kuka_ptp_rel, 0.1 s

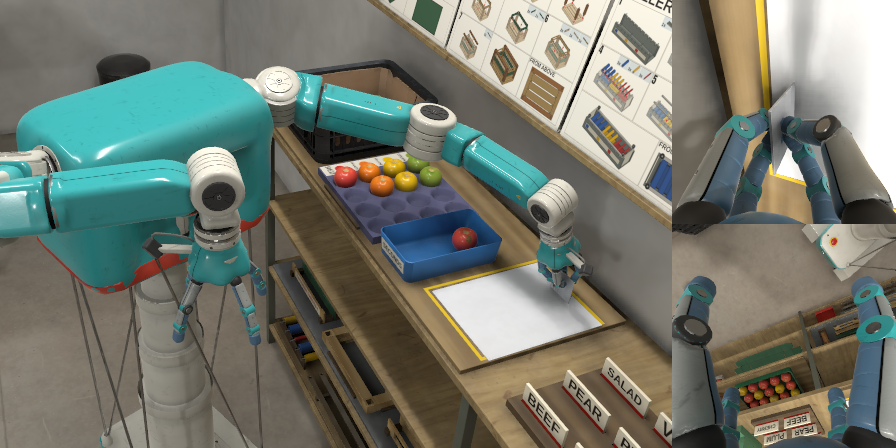R joints 111 57 -84 96 -64 92 151, 449 -178 284, 0 0 -100, 0 100 0, 126, tips 0 -73 123, 72 0 123, 0 72 123, -72 0 123. L joints 69 53 -64 44 -113 78 -60, 614 535 55, 13 31 -94, 41 -88 -23, 1, tips 0 5 121, 9 0 123, 0 -9 123, -8 0 122. Torso joints 455. Base. Camera 1128 -661 1011, -57 59 -57, 70 71 4

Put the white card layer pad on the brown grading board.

L: PTP_REL {A1 0.02, A2 0.13, A3 0.01, A4 0.30, A5 0.00, A6 0.13, A7 0.16}
L: GRIP(0.0)
L: SET_thumb({thumb_x 1.0, thumb_y 7.0, thumb_z 5.0})
L: SET_index({index_x 10.0, index_y -1.0, index_z 7.0})
L: SET_middle({middle_x 1.0, middle_y -12.0, middle_z 9.0})
L: SET_ring({ring_x -11.0, ring_y -1.0, ring_z 7.0})
